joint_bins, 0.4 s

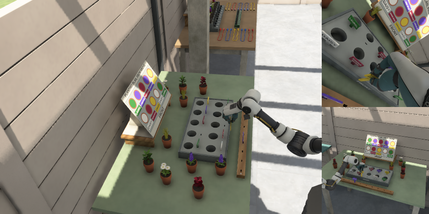R joints 39 30 88 25 -88 -18, 580 -450 89, 2 -25 -97, 98 17 -2, 0, tips 14 38 125, 23 50 125, 6 53 125, -10 43 56, -22 42 51. Torso joints 342. Base. Camera 321 772 1161, 39 -69 -61, -90 -43 -9

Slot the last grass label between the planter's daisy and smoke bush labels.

158 127 72 127 153 103 1 128 128 128 128 128 128 128 128 128 128 128 128 128 128 128 128 128 128 128
